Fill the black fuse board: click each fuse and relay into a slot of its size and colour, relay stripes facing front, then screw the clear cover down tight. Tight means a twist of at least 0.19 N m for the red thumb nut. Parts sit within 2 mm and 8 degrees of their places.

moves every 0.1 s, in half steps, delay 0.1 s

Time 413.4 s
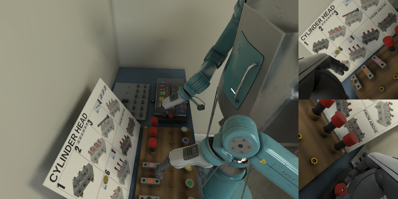C540 R526655404501597525400503491017t515524625i515569626m506543575e585609459 L525627316503600500600497492096t515512623i521394624m504394625e608602281

R508502494507460507500t504511497
R504502495505474504500e491490523
Rt503506498
Rt503504499
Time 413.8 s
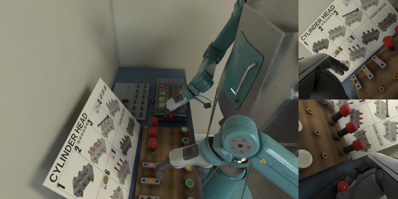C540 R528655404491596528405501468011t516530623i515569626m506543575e585607466 L525627316503600500600497492096t515512623i521394624m504394625e608602282

R498500497498500501500t502503499
hold
Rt501502500
Rt500499501i500496500
Rt499497501i500494500
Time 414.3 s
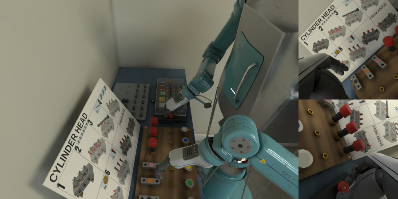C540 R528655404491596528405500468012t517529623i515568626m506543575e585607466 L525627316503600500600497492096t515512623i521394624m504394625e608602281

R496500498t499497501i500494500
Ri501494500
Rt500506499i501495499m500500499
Rt500515496i502487495m500500497
